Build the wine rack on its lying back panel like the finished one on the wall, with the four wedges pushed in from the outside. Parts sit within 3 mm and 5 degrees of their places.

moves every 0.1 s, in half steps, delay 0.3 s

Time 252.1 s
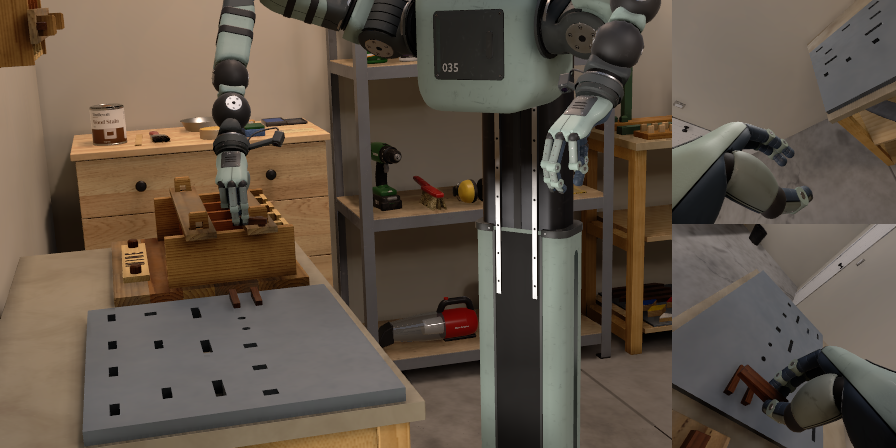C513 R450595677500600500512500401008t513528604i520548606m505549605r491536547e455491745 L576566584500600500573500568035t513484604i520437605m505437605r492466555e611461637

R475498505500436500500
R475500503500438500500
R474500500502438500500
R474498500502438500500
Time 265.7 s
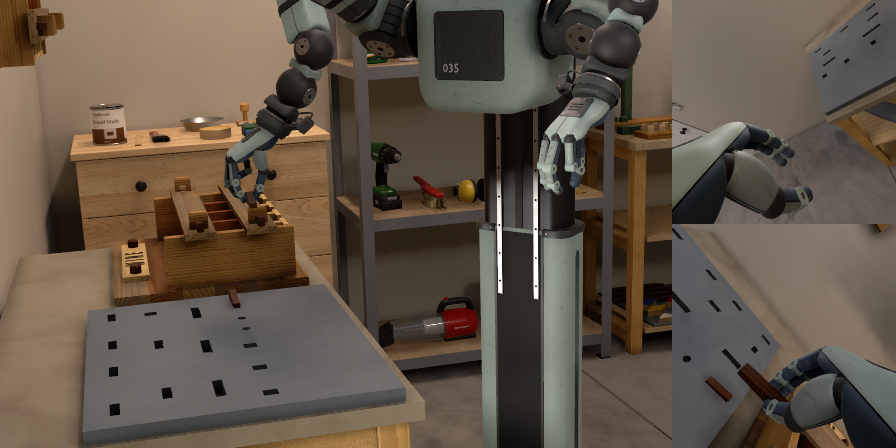C513 R456584673500600501402500481007t513528604i520548605m506548605r491536547e479478717 L572566585500600500576500565035t513484604i520437605m505437605r492466555e609461639

R499502496 B486501477
hold
hold
hold
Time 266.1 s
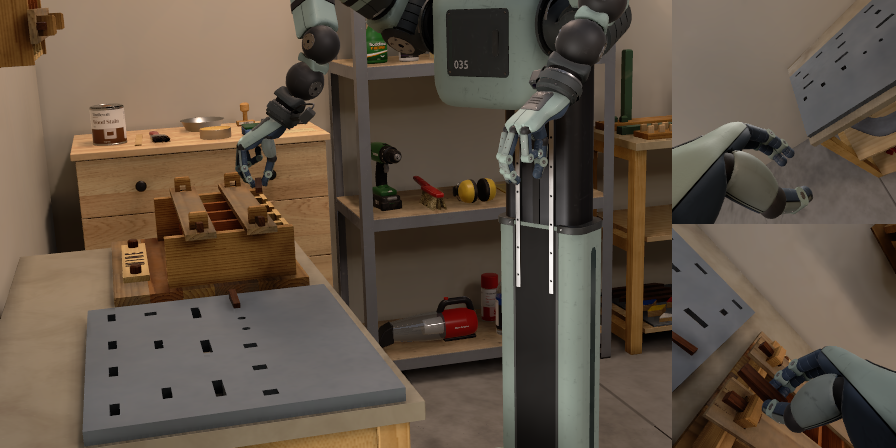C513 R459582702500600499400500494007t513528604i520548605m506548605r491536547e485478737 L562564599500600499584501554035t513484604i520437605m505437605r492466555e605461644

hold
hold
hold
hold
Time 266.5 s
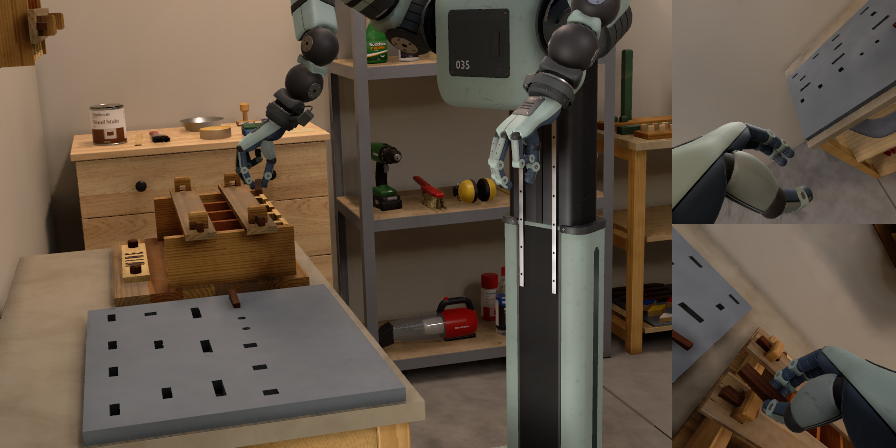C513 R458584699500600501400500495007t513528604i520548605m506548605r491536547e485478736 L560567596500600500584500554035t513484604i520437605m505437605r492466555e604461643

hold
R497502504
R492500531500496500500
R485498565500492500500
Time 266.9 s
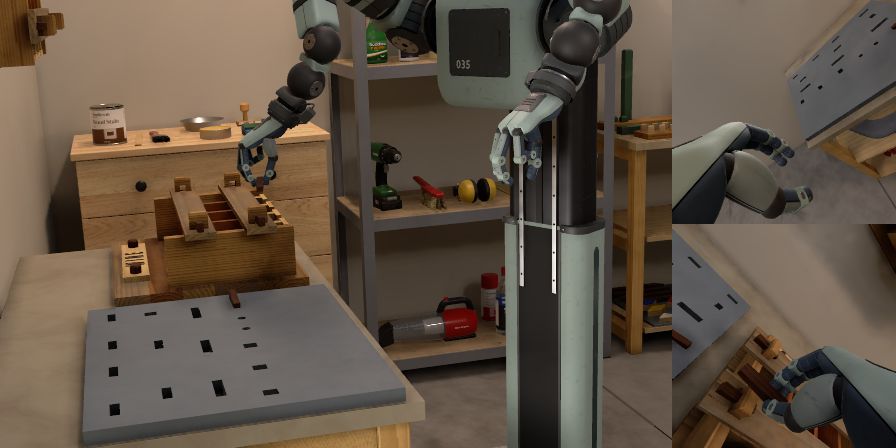C513 R459583700500600500400500495007t513528604i520548605m506548605r491536547e485478737 L561565598500600500584500554035t513484604i520437605m505437605r492466555e605461644

R480500590500490500500 L503494508
R476502604500488500500
R474504605500488500500
R474504603500488500500t502512497
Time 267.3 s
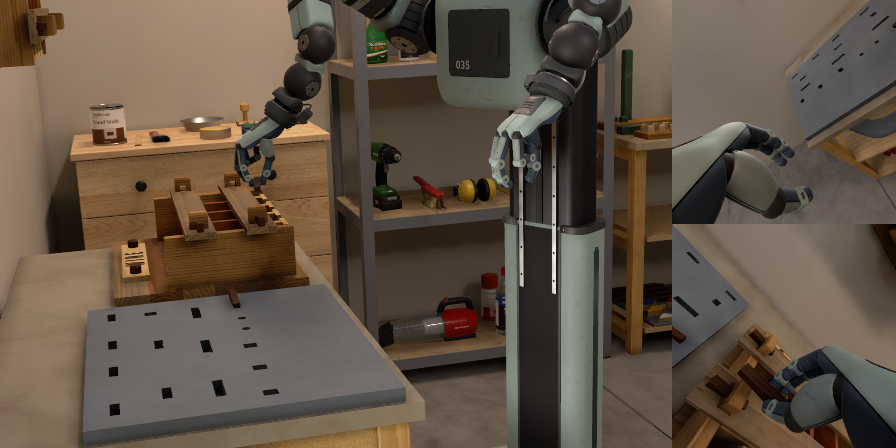C513 R456583709500600501400500491007t513528604i520548605m506548605r491536547e481476747 L561566597500600500584500554035t513484604i520437605m505437605r492466555e605461644

R474502603500488500500 L500500500
R476502604500486500500
R476502604500486500500
R478506602500486498500t501510497i499495498m499496498e542520625
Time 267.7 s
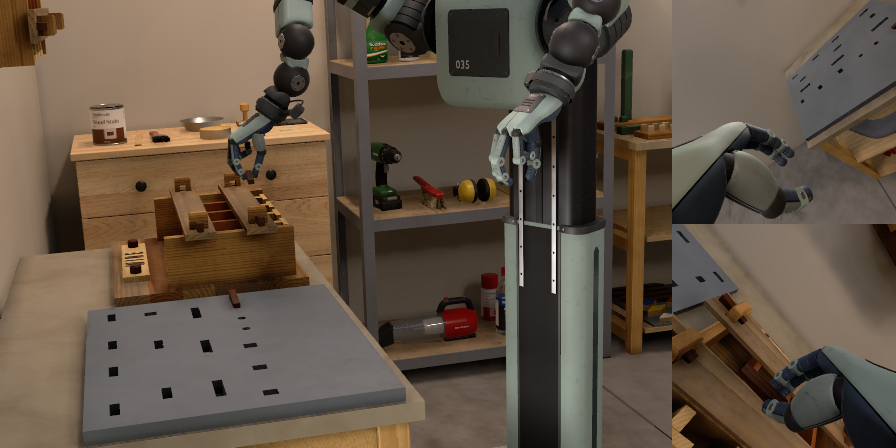C513 R449584732500600501402500482007t513528604i520548605m506548605r491536547e477477777 L561566598500600500584500554035t513484604i520437605m505437605r492466555e605461644

R478508600502486498500t501509497e544490566
R476506604502488500500t501508498i499496499m500497499e535468523
R474504603502490500500t501507498m500497499e523466497
R474504605502488500500t501508498r500500501e508476483
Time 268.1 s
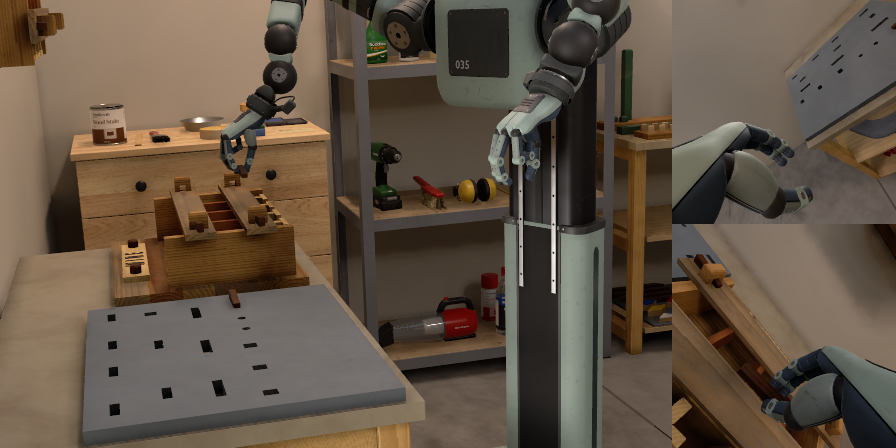C513 R443585755501600500404501472008t513528605i520548605m505548605r491536547e485480804 L561565598500600500584500554035t513484604i520437605m505437605r492466555e605461644

R473504607500488500500e495490479
R473504607500490500500t501507498e485504480
R473506607500490502500t501506498m500497499e474522484
R474508603498488502500t501505498i499496499r500499501e467536491
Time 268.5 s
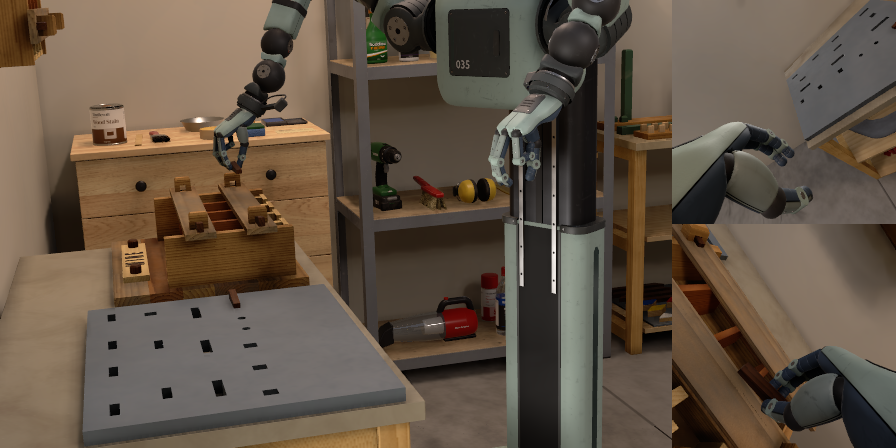C513 R438585775500600502407501464008t514528605i520548606m505548606r491536547e488475802 L561566598500600500584500554035t513484604i520437605m505437605r492466555e605461644

R477516594500490500500m500498499e472548510
R481526578500492500500t500506498r500499502e484554530
R490540547500494502500t500509497i500496498m500497498r500500501
R498546518t501510497i499495498m499496498r500501499
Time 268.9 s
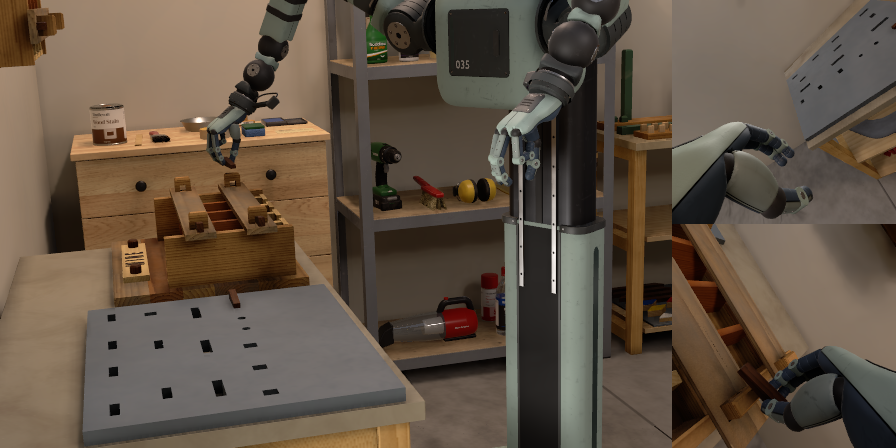C513 R431586799500600502410501456008t514527604i520548606m505548606r491536548e483479799 L561565598500600500584500554035t513484604i520437605m505437605r492466555e605461644

R502530502t501511497i499494498m499495498
R502510498t502513496i499493498m499494498
Rt502515495i499492497m500493497r500500499
Rt501514495m500494497
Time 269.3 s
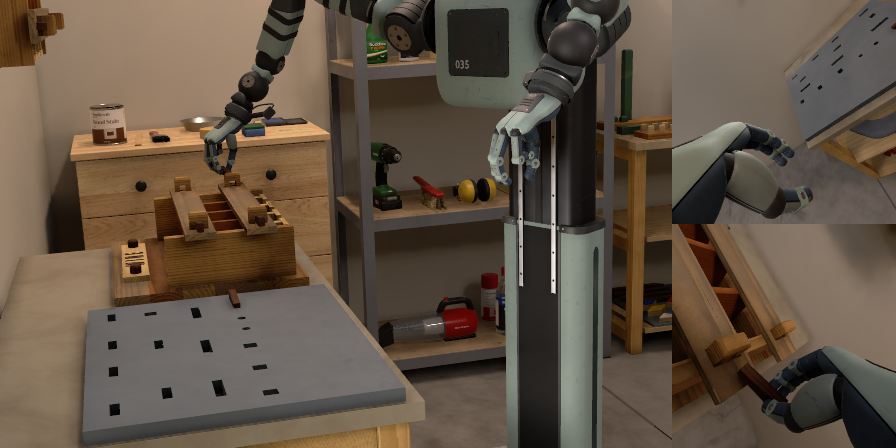C513 R428596810500600502413501451008t513528604i520548606m505548605r491536548e480491806 L561565598500600500584500554035t513484604i520437605m505437605r492466555e605461644

Rt501512496i498493497
Ri498494498m500495498
R504496501t501511497
R504496499i499494498
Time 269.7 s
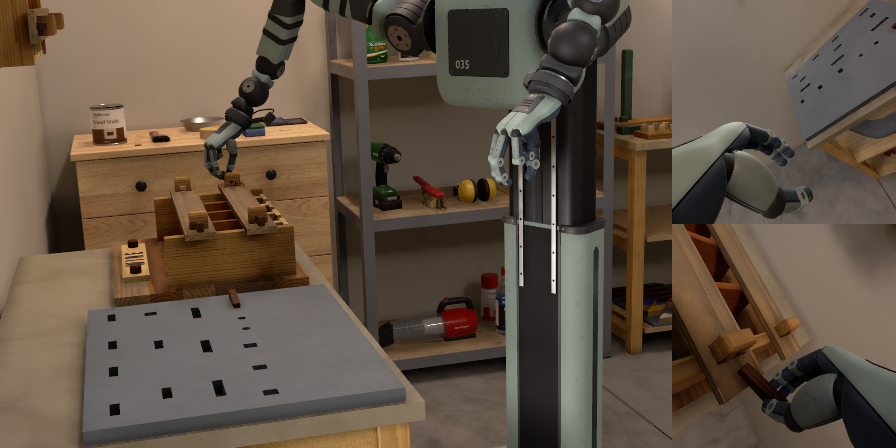C513 R428596810499600503413501451007t513528604i520548606m505548605r491536547e480491806 L561566598500600500584500554035t513484604i520437605m505437605r492466555e605461644

hold
Rt501510497
Rt501509497i499495498m499496498
Rt501508497
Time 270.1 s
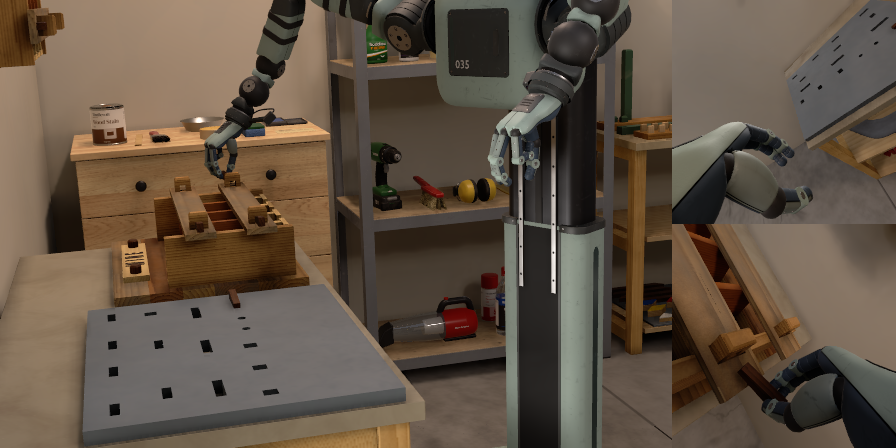C513 R429596810499600502413501451008t513528604i520548606m506548606r491536547e480491806 L561565598500600500584500554035t513484604i520437605m505437605r492466555e605461644

R505500495498500502500t501508498
R508504483496498503500t501509497
R511506481495498505500t501512496i499494498m500495498
R508502485t501513496
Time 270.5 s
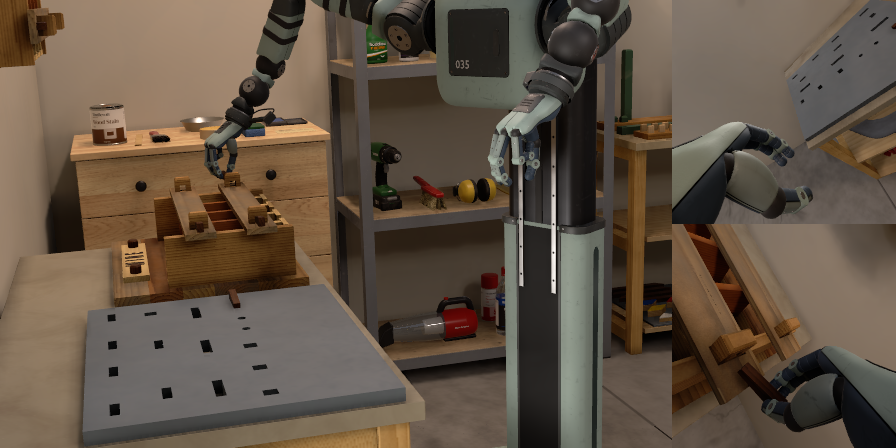C513 R429596810499600502413501451008t513528604i520548605m505548605r491536547e480491806 L561565598500600500584500554035t513484604i520437605m505437605r492466555e605461644

R503500490i499493498
R499498496
R496498497
R495498495500502500500t501511497i499494498
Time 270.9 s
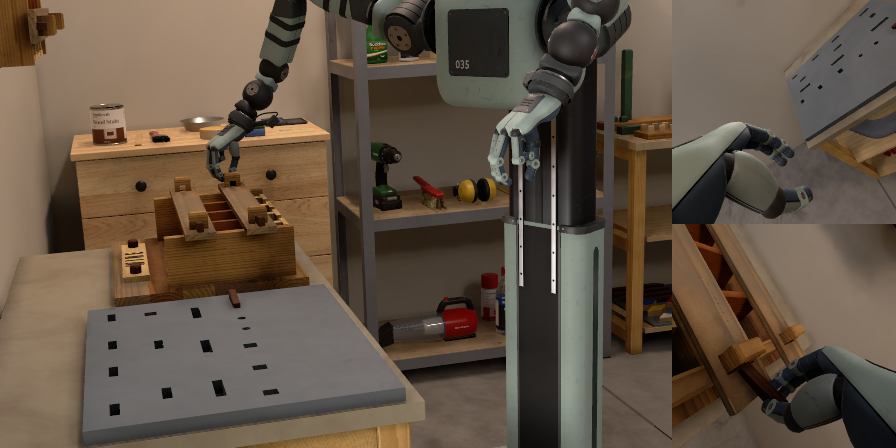C513 R430597806497600500413497451007t513528604i520548606m505548605r491536547e480492806 L561565598500600500584500554035t513484604i520437605m505437605r492466555e605461644

R501498496500508500500
R508496497500516500500t501510497i499496498m500495498
R516496498500524500500t502509497m500496498e493486477
R520498501502532500500t502508498i500497499e492484473
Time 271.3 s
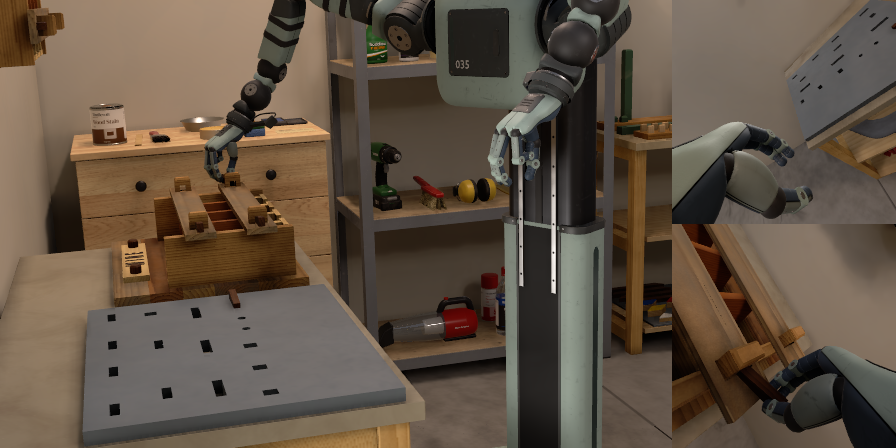C513 R428597805497600500412497452008t512528604i520547606m505548606r491536547e480491806 L561565598500600500584500554035t513484604i520437605m505437605r492466555e605461644

R516498500502528500500
Rt501509497i499495498
R504498503i499495498
hold
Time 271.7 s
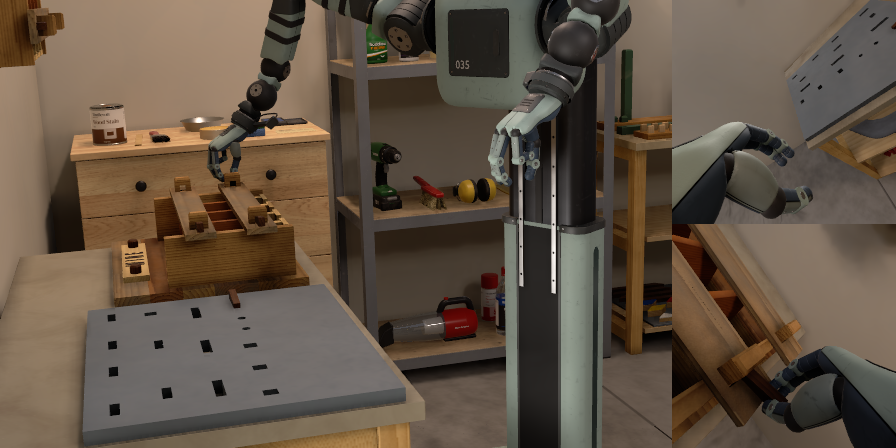C513 R431597805497600501406497467008t513528604i520548605m506548606r491536547e479489802 L561565598500600500584500554035t513484604i520437605m505437605r492466555e605461644

Rt501510497m499495498
R504498497498502500500t501512496i499494498
R507498491498508500500m499494497
R508496489498510500500
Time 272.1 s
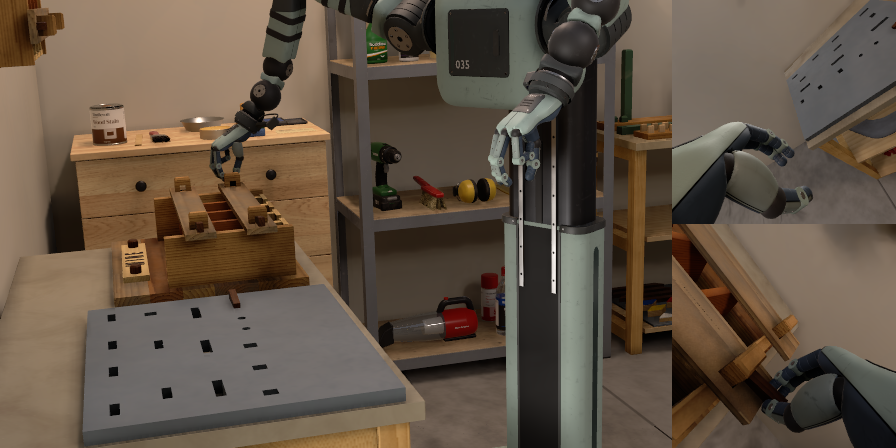C513 R432597805497600501404497473008t513528604i520548605m506548605r491536547e479488802 L561565598500600500584500554035t513484604i520437605m505437605r492466555e605461644

R508498489496506497500
R506500487t502513496
R506500485500500500500
R506498487504500503500i498493498
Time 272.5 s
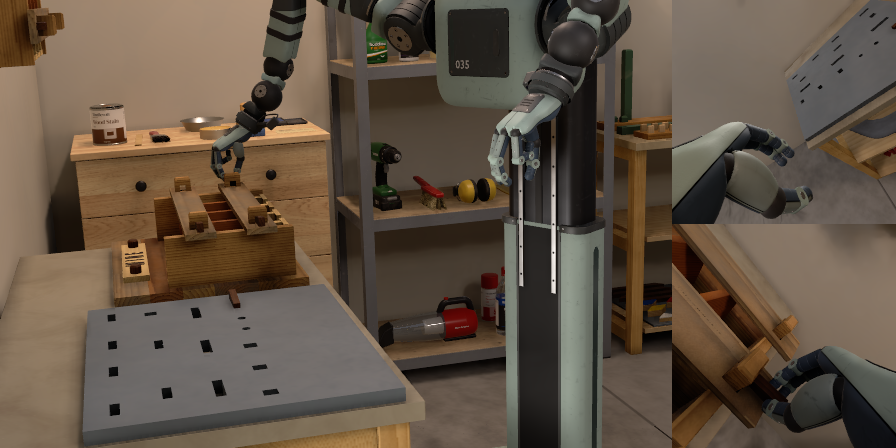C513 R432597804497600499403497478007t513528604i520548605m505548605r491536547e479487801 L561565598500600500584500554035t513484604i520437605m505437605r492466555e605461644

R506498487
R505498491504500501500
R503498496
Rt501511497i499494498m500495498
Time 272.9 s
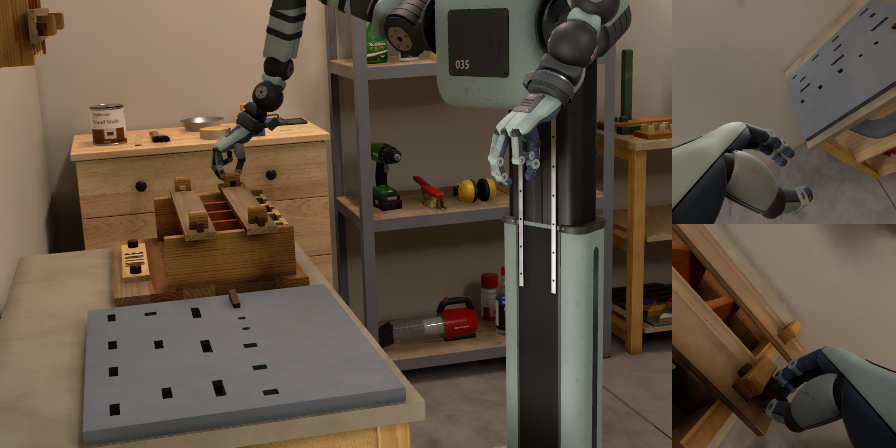C513 R433598801497600500402497478007t513528604i520548605m505548605r491536547e479486800 L561565598500600500584500554035t513484604i520437605m505437605r492466555e605461644

hold
Rm500496498
Rt501505499i500497499m500498499
Rt500500499i500499500m499500500
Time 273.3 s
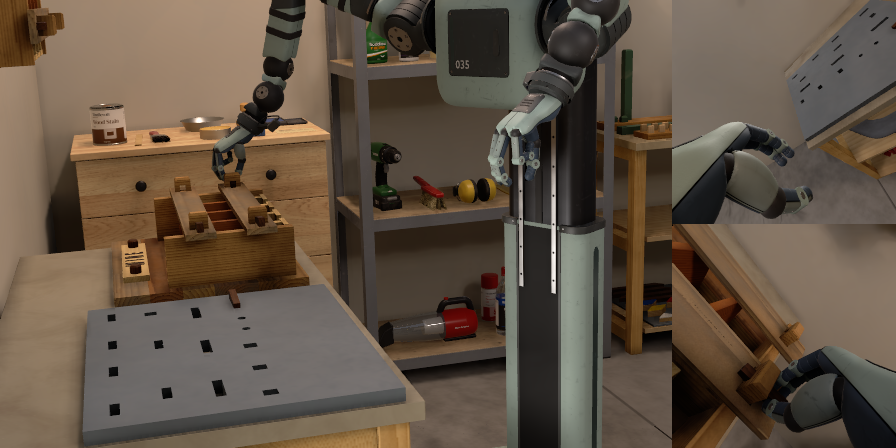C513 R433598800497600501402498478008t513528604i519548606m505548605r491536547e478486799 L561565598500600500584500554035t513484604i520437605m505437605r492466555e605461644

Rt500499500i500501500m500501500
hold
Rt500499500i500501500m500501500
Ri500502500m500501500
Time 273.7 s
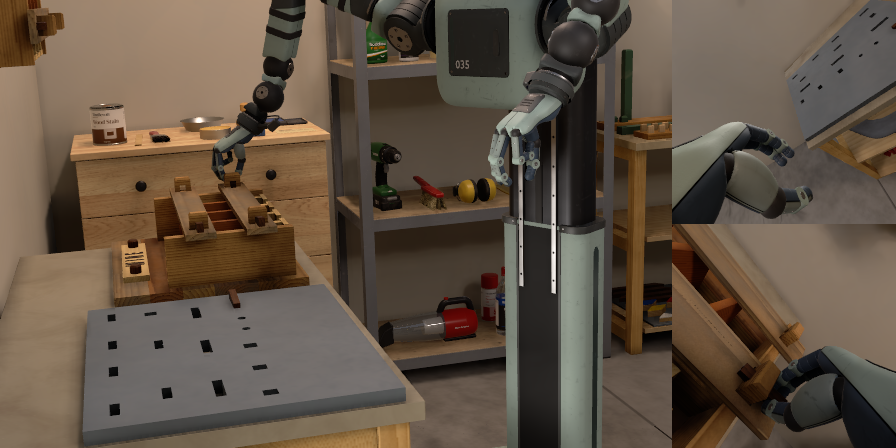C513 R433598800497600501402498478010t513526604i520548606m505549606r491536547e478486799 L561565598500600500584500554035t513484604i520437605m505437605r492466555e605461644

Rt500495500i499505500m500505500
Rt500495500i500508500m500507500r500499504
Rt500496500r500498505
Rt500499500r500498506
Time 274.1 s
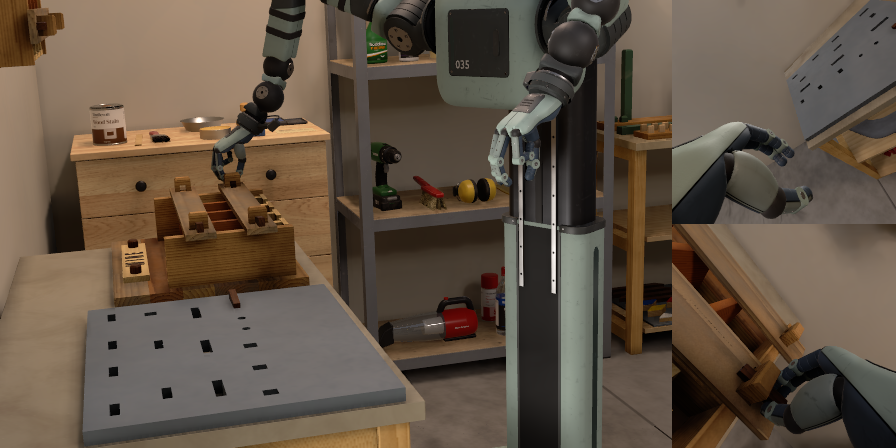C513 R433598800497600501402498478012t513525604i520550606m505550606r491536547e478486799 L561565598500600500584500554035t513484604i520437605m505437605r492466555e605461644

Rr500499504
Rt500501500r500500503
R502496500
hold
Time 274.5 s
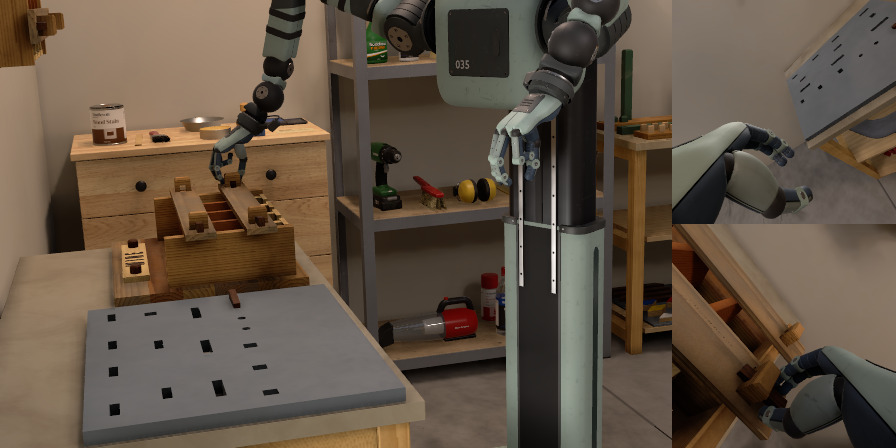C513 R433598800497600501402498478023t513521604i520557606m505556606r491534552e478486799 L561565598500600500584500554035t513484604i520437605m505437605r492466555e605461644

R504494501
R504494501
R502480498
R503458496
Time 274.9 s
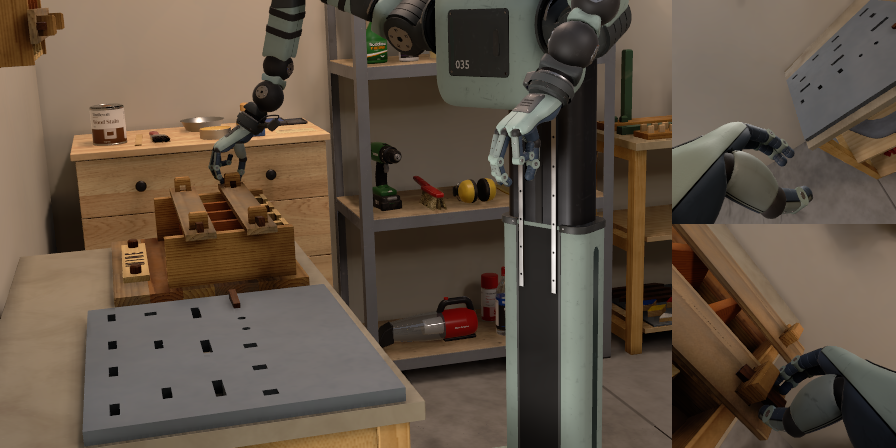C513 R433597800497600501402498478023t513522604i520557606m505557606r491534555e479485799 L561565598500600500584500554035t513484604i520437605m505437605r492466555e605461644

R506450473
R511458433
R513472407
R514484397
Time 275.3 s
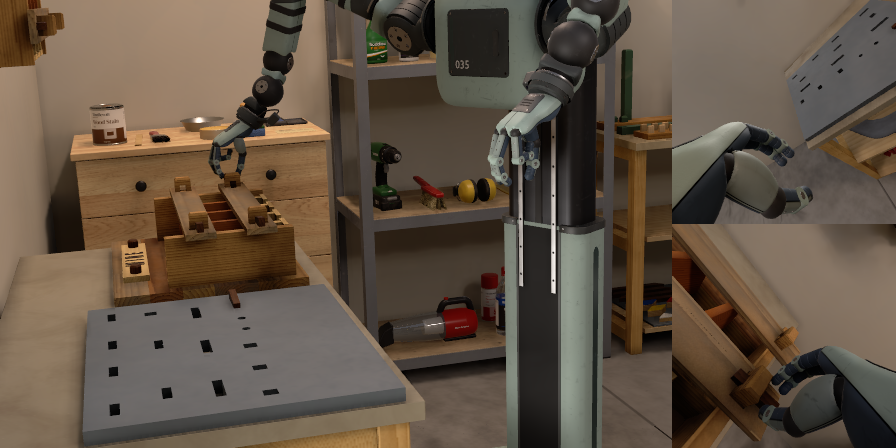C513 R433593799497600501402498478023t513522604i520557606m505557606r491534555e480482796 L561565598500600500584500554035t513484604i520437605m505437605r492466555e605461644

R514492395500498498500
R514496397
R512498397
R512498397
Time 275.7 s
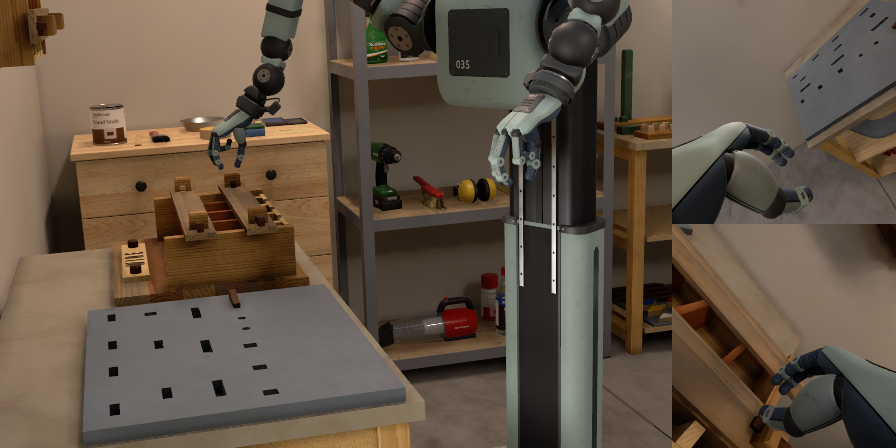C513 R435586781497600501402497478023t513522604i520557606m505557606r491534555e481473785 L561565598500600500584500554035t513484604i520437605m505437605r492466555e605461644

R512496397
R512496395
R512498395
R512498397
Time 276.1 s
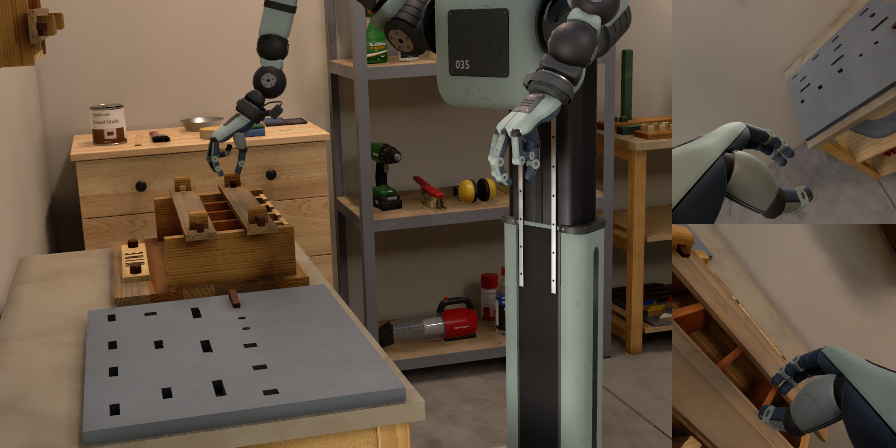C513 R438587757498600501403498478023t513522604i520557606m505557606r491534555e481471768 L561565598500600500584500554035t513484604i520437605m505437605r492466555e605461644

R510496398500500500500
R510498398
R510498398
R510498396
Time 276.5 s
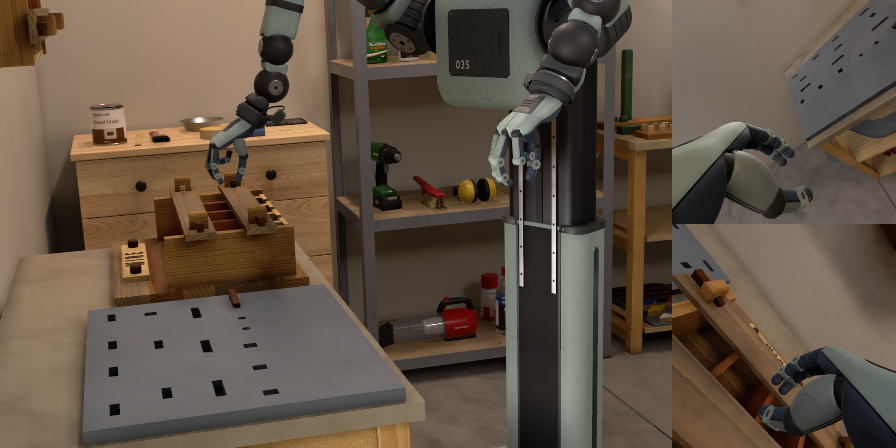C513 R441587730498600501403499477023t513522604i520557606m505557606r491534555e486472743 L561566597500600500584500554035t513484604i520437605m505437605r492466555e605461644

R510498396
R510498396500500498500
R510498396
R510500398
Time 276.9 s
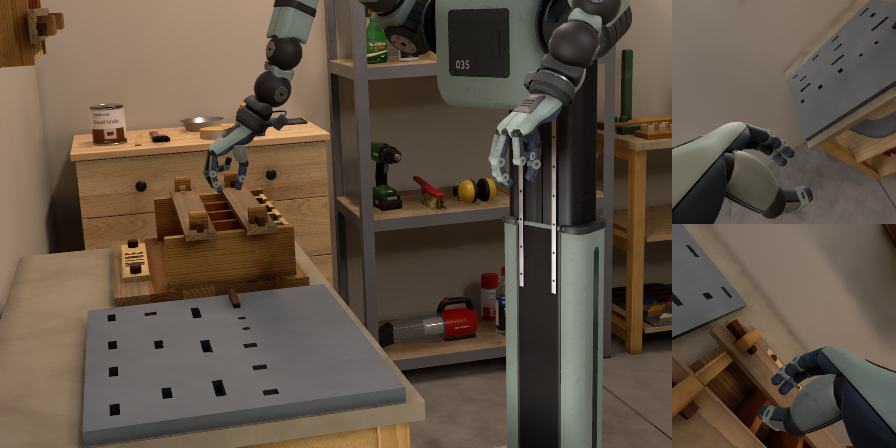C513 R443586709499600501403499477023t513522604i520557606m505557606r491534555e492474732 L561566598500600500584500554035t513484604i520437605m505437605r492466555e605461644

R507506400498500500500
R507520402
R508542414
R505568432
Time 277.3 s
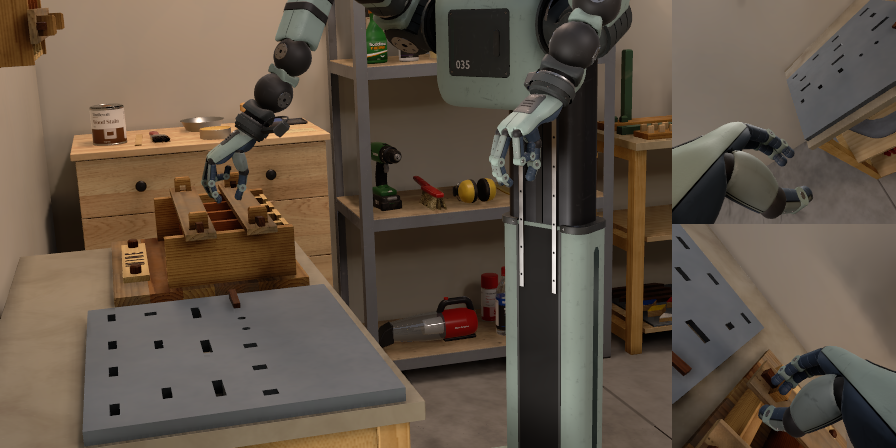C513 R446587686500600501403500477023t513522604i520557606m505557606r491534555e498480720 L561566597500600500584500554035t513484604i520437605m505437605r492466555e605461644

R502588458
R500598486
R498592500
R499576504
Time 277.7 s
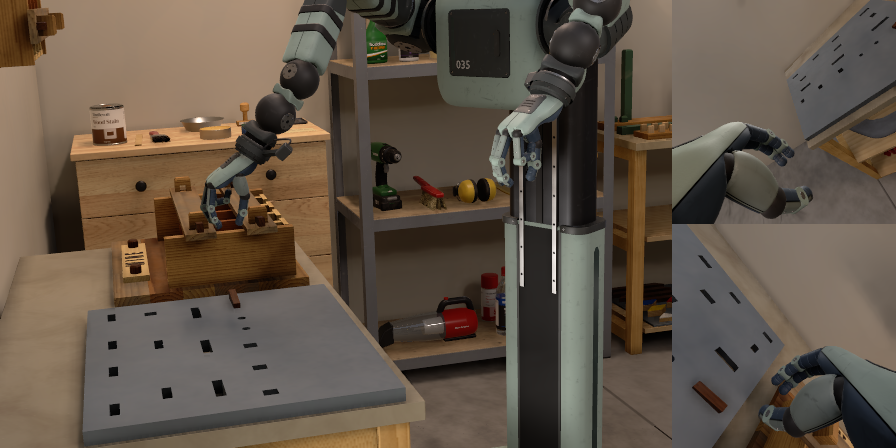C513 R448599665501600501403501477023t513522604i520558606m505557606r491534555e500500709 L561566597500600500584500554035t513484604i520437605m505437605r492466555e605461644

R501550504
R499520504
R499502504
hold
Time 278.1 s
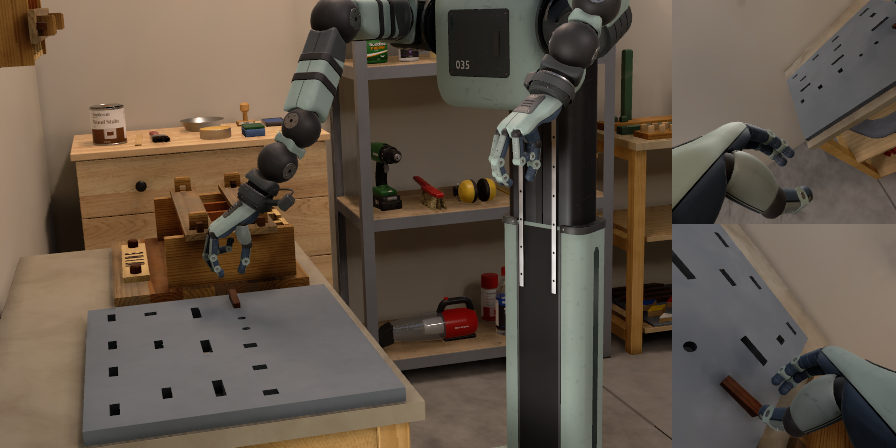C513 R448616664501600500403501477023t513522604i520558606m505557606r491534555e499513707 L561566597500600500584500554035t513484604i520437605m505437605r492466555e605461644

hold
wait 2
R497498504
hold
hold
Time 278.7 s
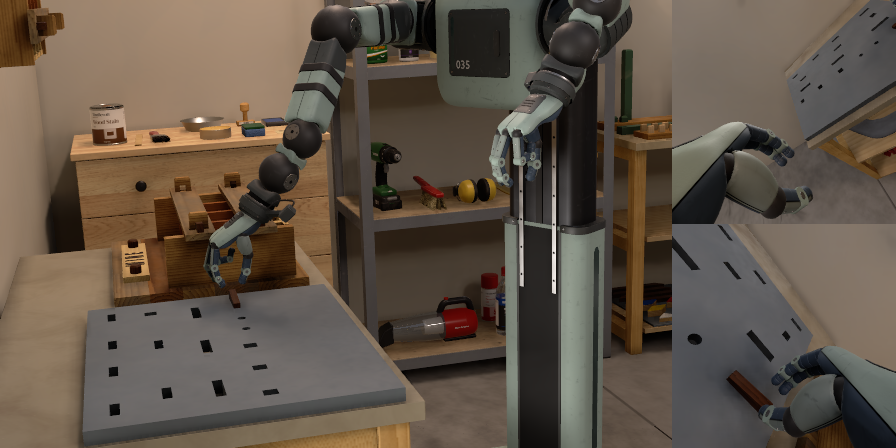C513 R448619664500600500403500477023t513522604i520558606m505557606r491534555e498516707 L561566597500600500584500554035t513484604i520437605m505437605r492466555e605461644

hold
R504518503500498500500
R506534503t500502500i500496499m500497499
R504530503500498500500t500505500i500493499m500494499
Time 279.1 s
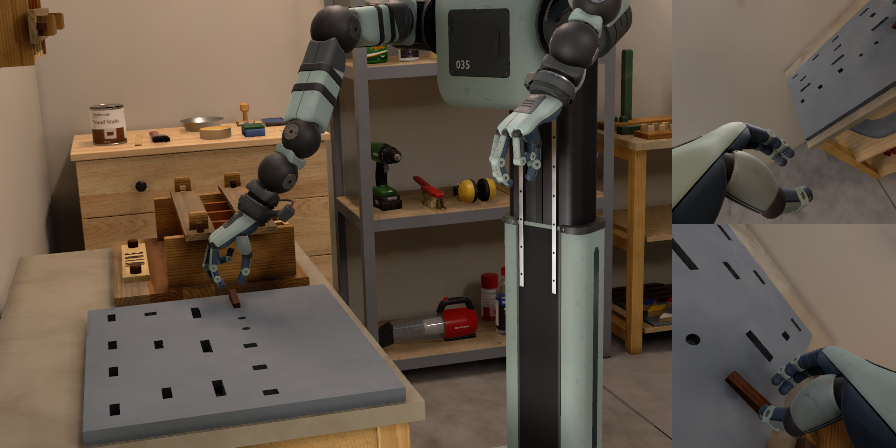C513 R448619664500600500403500477023t513522604i520558606m505557606r491534555e498516707 L561566597500600500584500554035t513484604i520437605m505437605r492466555e605461644

R500516502m500495500
R500506502t500504500i500495500m500496500
Rt500504500i500497500m500496500
Rt500502500i500499500m500499500
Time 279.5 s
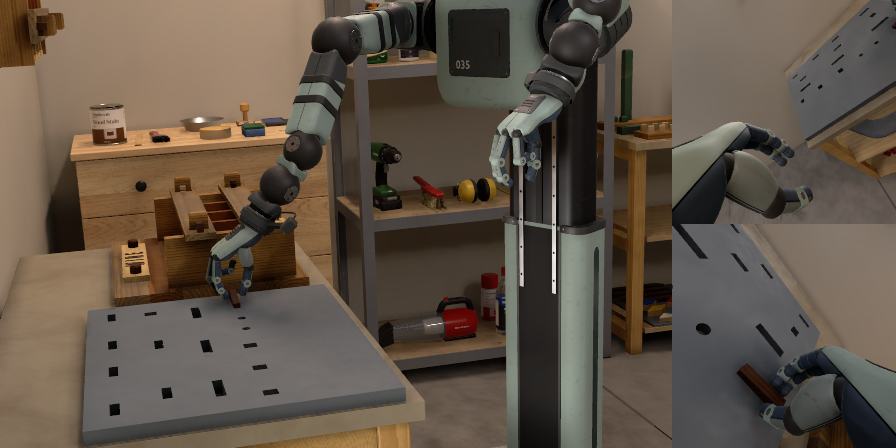C513 R448625664500600500403500475014t513525604i520552605m505552605r491534555e499522707 L561566597500600500584500554035t513484604i520437605m505437605r492466555e605461644

Rt501511496i499495498m500495497
Rt502522491i498490496m500490495r500500498
Rt503525488i498488495m500488494
R499490504t502523489r500500498
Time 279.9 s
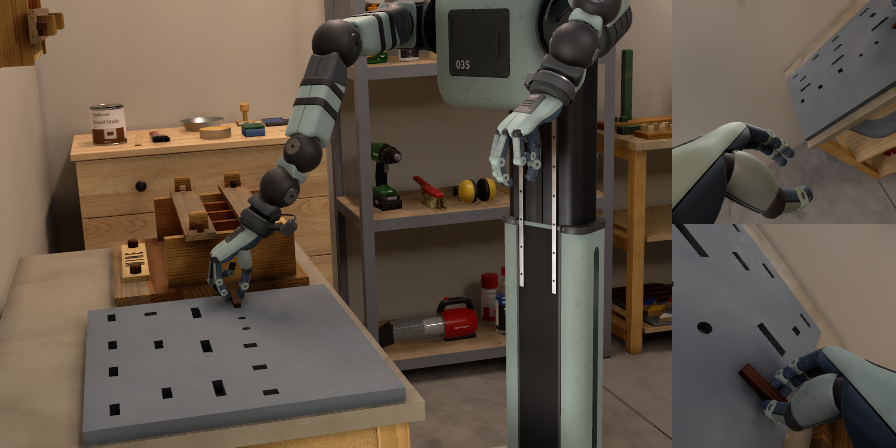C513 R448625664500600500403500475010t513527605i520550605m505550605r491534555e499522707 L561566597500600500584500554035t513484604i520437605m505437605r492466555e605461644

R501478504t502523490i498487495r500500498
R502474502t502522490i498488495r500500498
R500474502t502520492r500500498
R502470502t502519492i498490496m498490495r500500498
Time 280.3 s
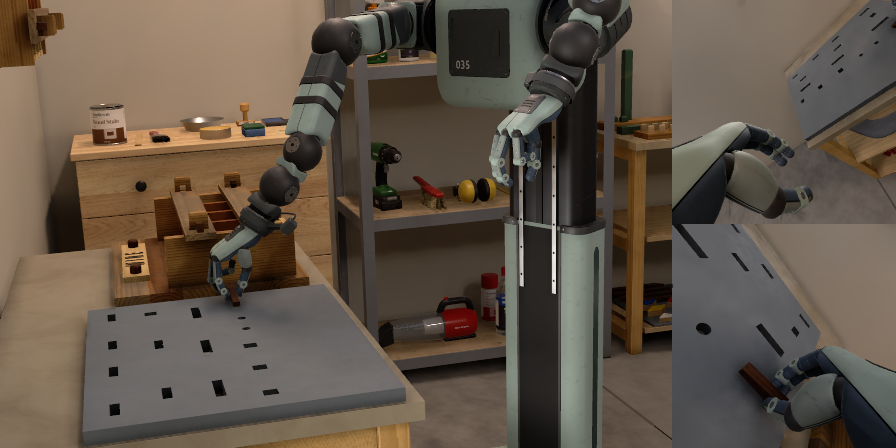C513 R448623664500600500403500475006t513530603i520549605m507549604r491534553e498520707 L561566597500600500584500554035t513484604i520437605m505437605r492466555e605461644

R501470504t502517493i499491497m498491496r500501498
R499480504t502516494i499492497r500501498
Rt501515494m498492496r500501498
Rt501515495m499492497r500501498
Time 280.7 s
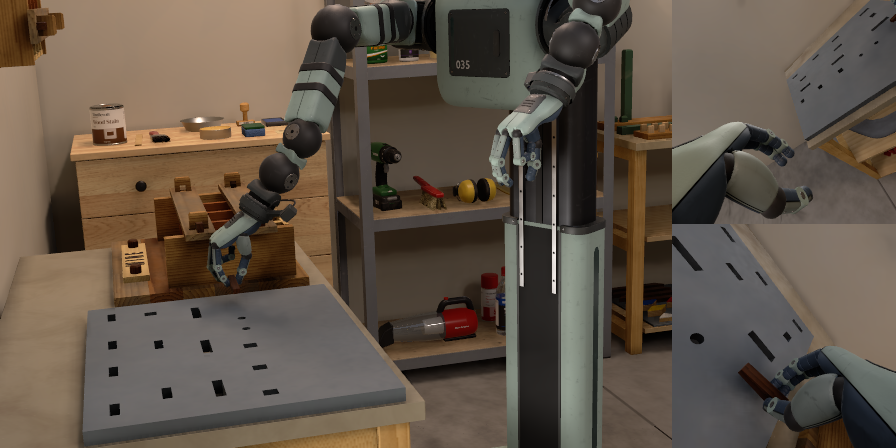C513 R448617664500600500403500475007t513530604i520549605m506549604r491534550e498514707 L561566597500600500584500554035t513484604i520437605m505437605r492466555e605461644

Rt501514495i498492497
R502494502t501515494r500501499
R502472502
R502444502
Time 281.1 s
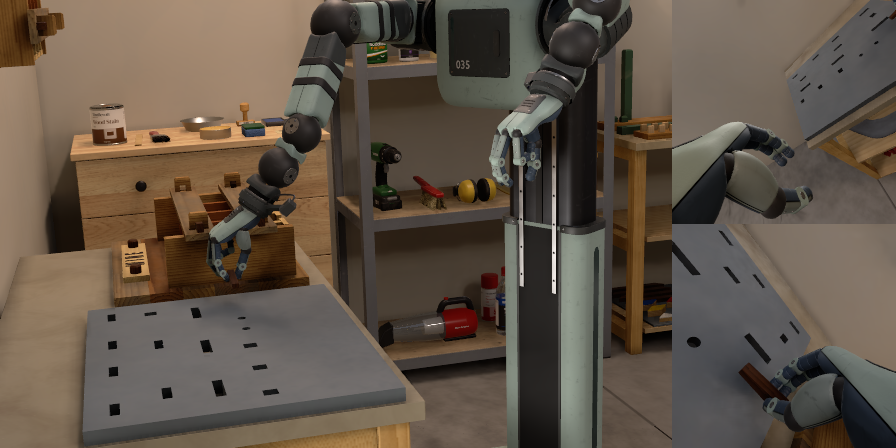C513 R448617664500600500403500475007t513529604i520549605m505549605r491536548e498514707 L561566597500600500584500554035t513484604i520437605m505437605r492466555e605461644

R501418504
R501404510
R492404531500498500500t502517494m499492496
R485418554500496498500i499491497m499491496
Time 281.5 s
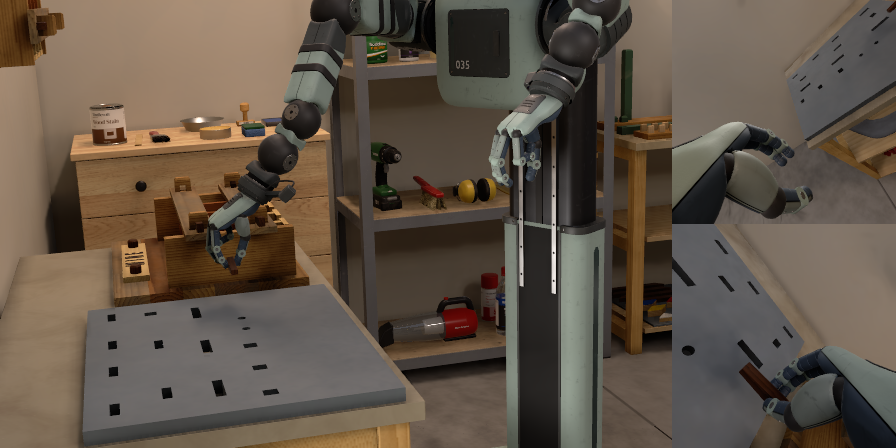C513 R448608664500600500403500475007t513529604i519549605m505549605r491536547e499508708 L561566597500600500584500554035t513484604i520437605m505437605r492466555e605461644

R477442578498494498500
R473466593500494500500
R470486601500494500500t501516494i499492497m500492496
R470494603500494500500t501515494m500493496
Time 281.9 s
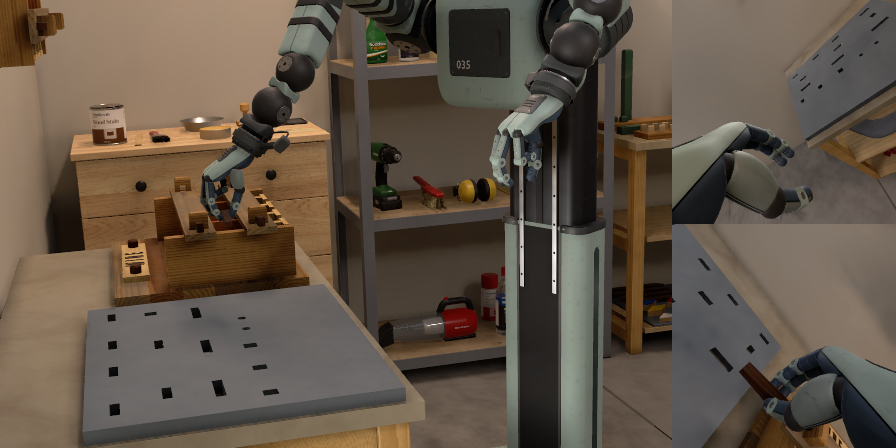C513 R445588674500600500404500473007t513529604i520549605m505549605r491536547e498485717 L561566597500600500584500554035t513484604i520437605m505437605r492466555e605461644

R470498603500494500500t501514495i499493498m500493497
R470500601500496498500i498494498
R468500603500496498500t501513495
R468500603500494500500m499493497
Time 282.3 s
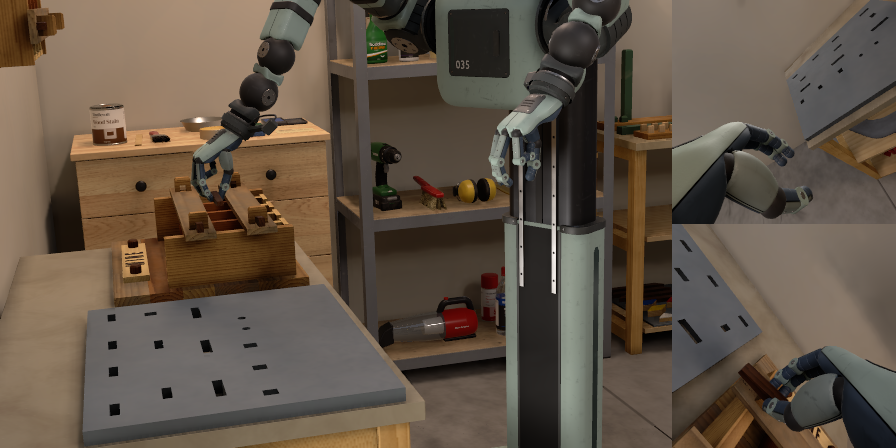C513 R437586696500600500405500469007t513529604i520549605m506549605r491536547e490478729 L561566597500600500584500554035t513484604i520437605m505437605r492466555e605461644

R470502603500494500500t501512496m499494497
R470500601500494500500t501513496
R470500601500494500500
R470500601500494500500t501514495i499493497m500493497
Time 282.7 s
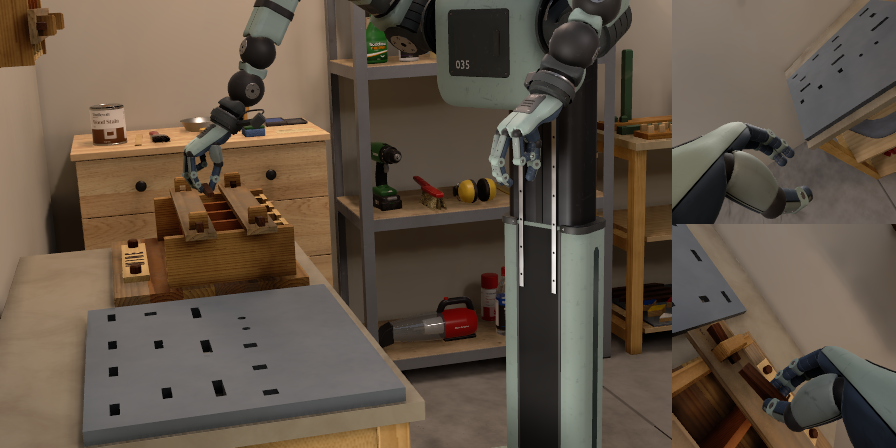C513 R431586716500600500406500465007t513529604i519549605m505549605r491536547e485476740 L561566598500600500584500554035t513484604i520437605m505437605r492466555e605461644

R468500601500494500500
R468500601500494500500
R470500601500494500500
R470500601
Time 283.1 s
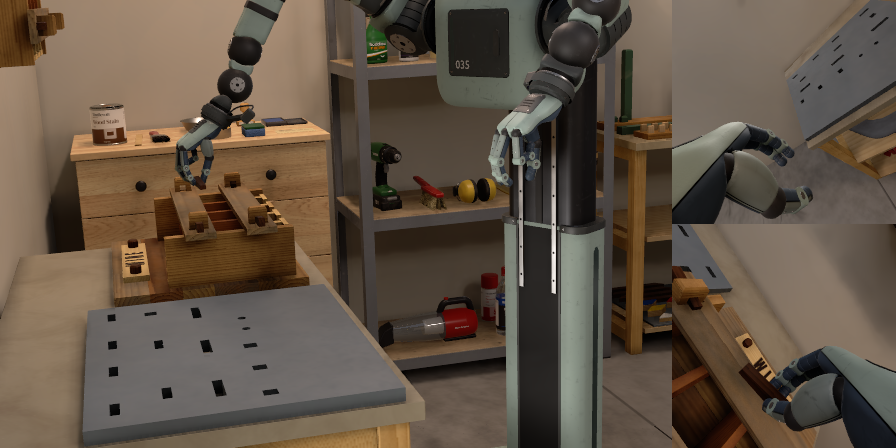C513 R423586738500600501408500461007t513529604i519549605m505549605r491536547e479476756 L561565598500600500584500554035t513484604i520437605m505437605r492466555e605461644

R468500601500496502500
R468500601500494502500
R470500601500494500500
R470500601500494500500
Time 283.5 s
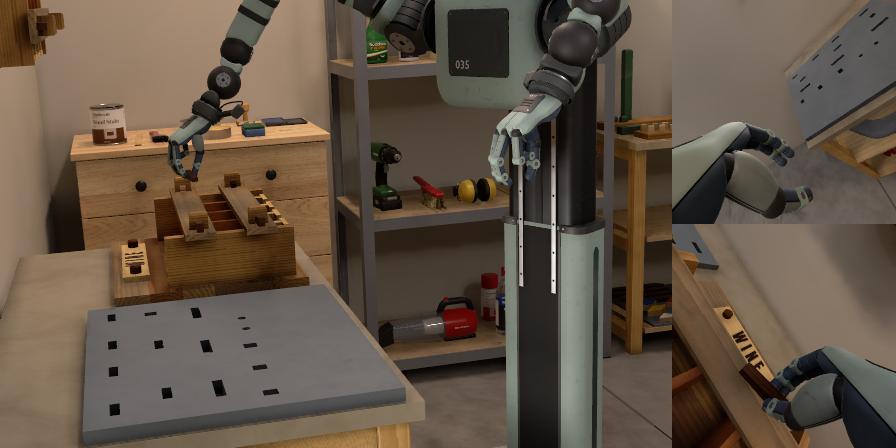C513 R415586764500600501410500457007t513529604i519549605m506549605r491536547e475480775 L561565598500600500584500554035t513484604i520437605m505437605r492466555e605461644

R468502601
R469506599500496502500
R474514591500494502500
R477524578
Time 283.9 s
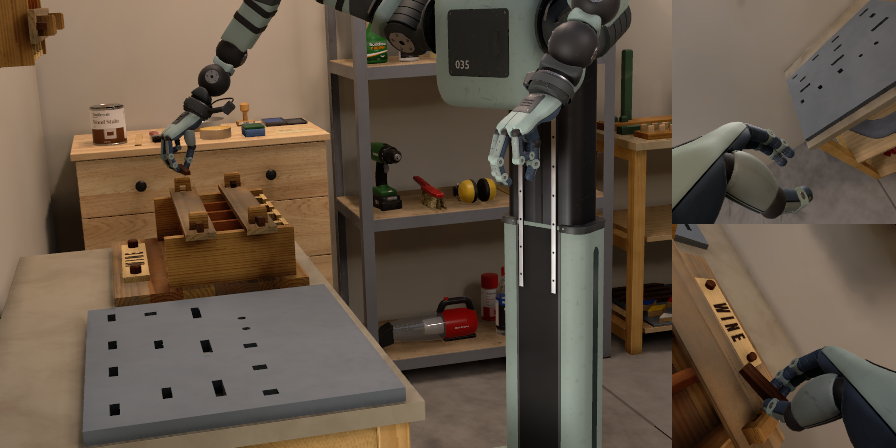C513 R408587786500600501412500453007t513529604i519549605m506549605r491536547e474488789 L561565598500600500584500554035t513484604i520437605m505437605r492466555e605461644

R486538547500498500500
R496544518
R502528502
hold
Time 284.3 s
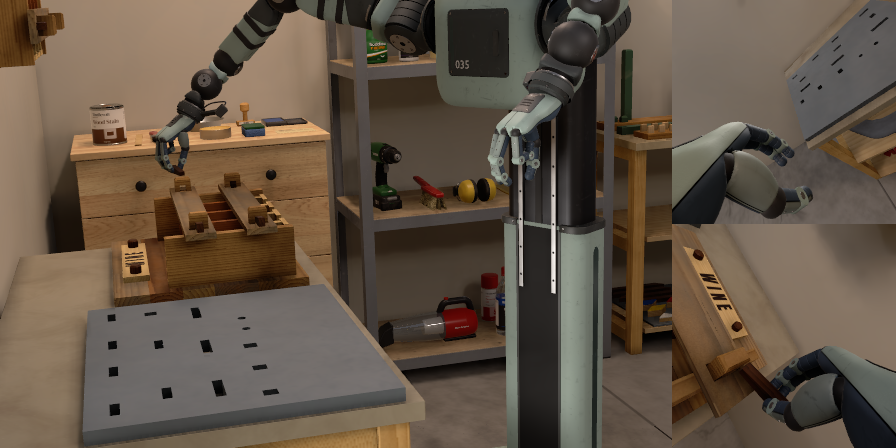C513 R402593802500600501413500450007t513529604i519549605m506549605r491536547e473501800 L561565598500600500584500554035t513484604i520437605m505437605r492466555e605461644

hold
R504496501
hold
hold
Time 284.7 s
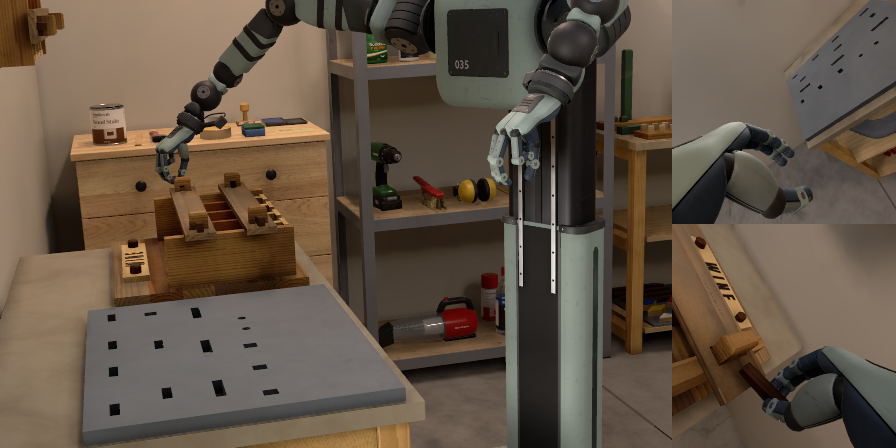C513 R402597802500600501413500450007t513529604i519549605m506549605r491536547e473504801 L561565598500600500584500554035t513484604i520437605m505437605r492466555e605461644

R504498497
hold
hold
R504498499
